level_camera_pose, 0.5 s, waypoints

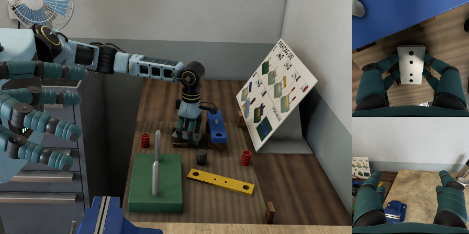R -114 204 373, 94 29 17, 16 4 -99, 112, tips 19 -66 131, 19 66 131, -19 66 131, -19 -66 131. L 66 670 1088, 0 100 0, -35 0 -94, 43, tips 19 31 130, 19 -28 131, -19 -28 131, -19 32 131. Base. Camera 704, 2 48 87, 100 -3 0
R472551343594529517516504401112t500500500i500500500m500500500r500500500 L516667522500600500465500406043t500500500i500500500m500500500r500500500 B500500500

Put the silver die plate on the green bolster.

R471551343 L517650504501600500430500428029t500474491i500539481m500539481r500461484
